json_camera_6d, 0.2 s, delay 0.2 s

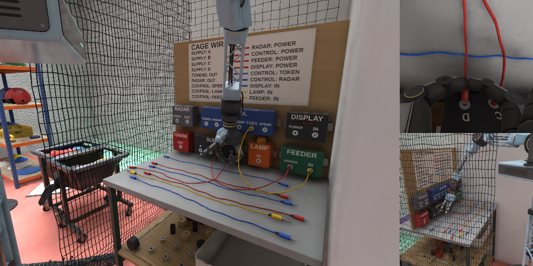R 132 135 1014, 0 91 41, -87 -20 46, 0, tips 0 -12 158, 30 125 157, 0 9 161, -30 124 157. Base. Camera 390, 0 -98 -22
{"arm": {"position": [0.132, 0.135, 1.014], "rotation": [-0.500, 0.354, -0.791, -0.866, -0.204, 0.456], "gripper": 0.000, "thumb": [0.000, -0.012, 0.158], "index": [0.030, 0.125, 0.157], "middle": [0.000, 0.009, 0.161], "ring": [-0.030, 0.124, 0.157]}, "base": [0.000, 0.000, 0.000]}

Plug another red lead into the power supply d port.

{"arm": {"position": [0.134, 0.132, 1.019], "rotation": [-0.500, 0.355, -0.790, -0.866, -0.203, 0.456], "gripper": 0.000, "thumb": [0.000, -0.006, 0.155], "index": [0.030, 0.125, 0.157], "middle": [0.000, -0.002, 0.155], "ring": [-0.030, 0.125, 0.157]}, "base": [0.000, 0.000, 0.001]}
